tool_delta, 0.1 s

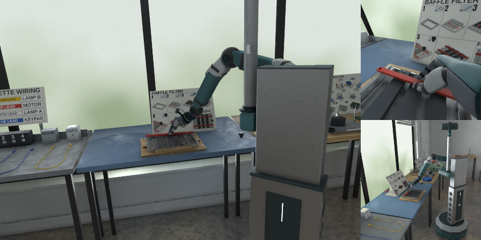R -91 517 1548, -62 78 -11, -16 1 99, 4, tips 17 33 124, 16 59 125, 7 45 63. Base. Camera 573, -2 27 96, 100 6 0

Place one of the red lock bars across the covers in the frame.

R504500496500500500496t500512496i502488496m500500500 B500500500
